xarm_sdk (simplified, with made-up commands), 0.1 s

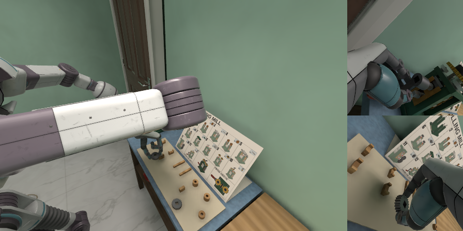R 544 -26 87, -3 -42 -91, 98 -17 5, 22, tips 22 27 153, 23 83 154, 9 56 79. L 704 405 80, -3 -99 -16, -100 3 0, 12, tips 21 -41 153, 34 -72 155, 9 -73 155. Camera 311 -566 721, 46 70 -56, 83 -55 -1
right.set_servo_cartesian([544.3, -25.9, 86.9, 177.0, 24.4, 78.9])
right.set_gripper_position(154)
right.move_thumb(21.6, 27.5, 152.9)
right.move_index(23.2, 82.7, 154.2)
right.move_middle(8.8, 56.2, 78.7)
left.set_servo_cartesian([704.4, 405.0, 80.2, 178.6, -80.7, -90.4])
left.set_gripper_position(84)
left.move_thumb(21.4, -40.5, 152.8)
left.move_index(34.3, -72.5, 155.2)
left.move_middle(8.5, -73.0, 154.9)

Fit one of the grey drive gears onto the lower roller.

right.set_servo_cartesian([562.8, -8.7, 90.8, 176.6, 14.0, 80.8])
right.set_gripper_position(43)
right.move_thumb(24.5, 55.5, 145.9)
right.move_index(27.1, 58.6, 146.1)
right.move_middle(8.9, 55.8, 79.2)
left.set_servo_cartesian([704.4, 404.8, 79.7, 178.2, -80.6, -89.9])
left.set_gripper_position(3)
left.move_thumb(25.1, -67.4, 142.8)
left.move_index(31.6, -57.9, 149.6)
left.move_middle(8.2, -60.7, 148.7)
